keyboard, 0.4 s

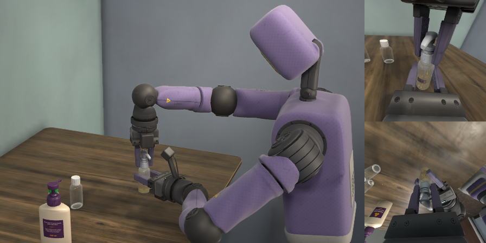R -84 660 1442, -1 100 0, 96 1 27, 22. L -86 701 1443, -76 0 65, 65 0 76, 29. Camera 781, 1 35 93, 100 -2 0

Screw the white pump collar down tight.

R> z14 L> x6
